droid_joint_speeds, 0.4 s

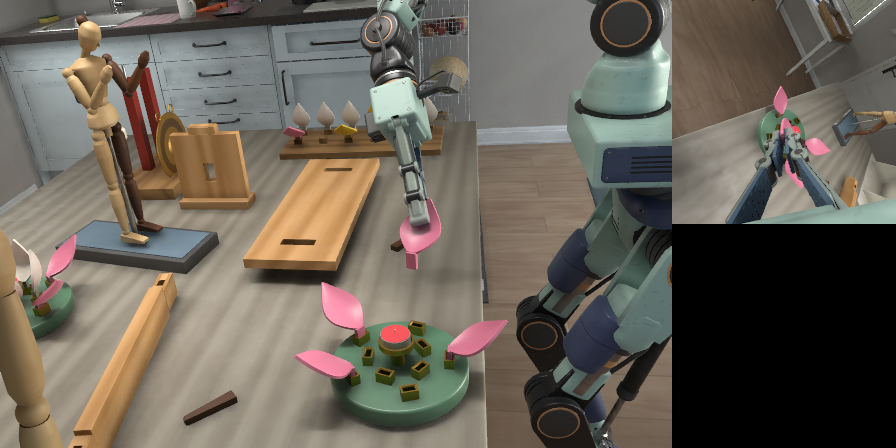R joints 22 38 50 123 -141 -30 -7, 354 339 177, -18 71 -68, 18 70 69, 5. Torso joints 375. Base. Camera 297 1102 564, 20 -87 -46, -98 -17 -10

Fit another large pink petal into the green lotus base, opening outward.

[-0.13, 0.41, -0.12, -0.04, -0.02, 0.25, -0.27, 1.00, 0.000, 0.000, 0.000, 0.000]
